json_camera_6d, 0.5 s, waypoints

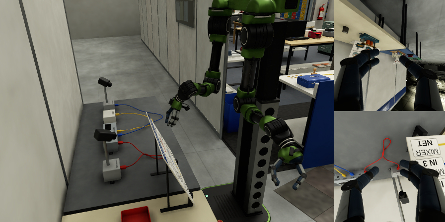R 11 65 1474, -38 91 13, 33 26 -91, 45, tips 0 -32 145, 12 31 146, -12 31 146. L 449 273 962, -34 84 -41, 90 16 -41, 44, tips 0 31 145, 12 -30 146, -12 -30 147. Base. Camera 899, -3 -91 -42
{"right": {"position": [0.011, 0.065, 1.474], "rotation": [0.862, 0.305, 0.405, 0.332, 0.265, -0.905], "gripper": 0.045, "thumb": [0.000, -0.032, 0.145], "index": [0.012, 0.031, 0.146], "middle": [-0.012, 0.031, 0.146]}, "left": {"position": [0.449, 0.273, 0.962], "rotation": [0.282, 0.513, 0.811, 0.896, 0.160, -0.413], "gripper": 0.044, "thumb": [0.000, 0.031, 0.145], "index": [0.012, -0.030, 0.146], "middle": [-0.012, -0.030, 0.147]}, "base": [0.000, 0.000, 0.000]}

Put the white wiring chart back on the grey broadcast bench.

{"right": {"position": [-0.023, -0.035, 1.306], "rotation": [0.495, 0.572, 0.654, 0.727, 0.140, -0.672], "gripper": 0.046, "thumb": [0.000, -0.032, 0.145], "index": [0.012, 0.031, 0.146], "middle": [-0.012, 0.031, 0.146]}, "left": {"position": [0.449, 0.273, 0.962], "rotation": [0.282, 0.514, 0.810, 0.896, 0.160, -0.414], "gripper": 0.044, "thumb": [0.000, 0.032, 0.145], "index": [0.012, -0.030, 0.146], "middle": [-0.012, -0.030, 0.146]}, "base": [0.000, 0.000, 0.000]}
